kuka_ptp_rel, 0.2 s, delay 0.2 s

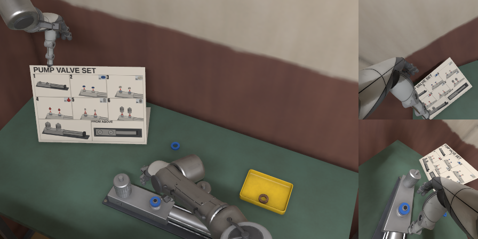R joints 45 97 -64 131 97 -31 -19, 482 -356 112, 0 1 -100, 54 84 1, 91, tips 10 -2 134, 26 104 136, 7 107 135, -11 43 71. L joints 113 33 -68 62 -102 88 -127, 695 -44 480, 0 0 -100, -100 0 0, 104, tips 9 10 133, 25 -112 135, 6 -113 135, -11 -113 131. Torso joints 728. Camera -149 -529 1227, 64 10 -76, 15 -99 -1

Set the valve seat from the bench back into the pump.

R: PTP_REL {A1 3.33, A2 -4.34, A3 -0.88, A4 -7.59, A5 4.22, A6 -3.65, A7 -5.18}
R: GRIP(61.2)
R: SET_thumb({thumb_x 1.0, thumb_y 6.3, thumb_z -0.1})
R: SET_index({index_x 0.0, index_y -6.6, index_z -0.1})
R: SET_middle({middle_x 0.0, middle_y -6.9, middle_z 0.0})
L: PTP_REL {A1 0.08, A2 0.06, A3 0.04, A4 0.03, A5 0.04, A6 0.07, A7 -0.01}
SET_torso({t1 -0.8})
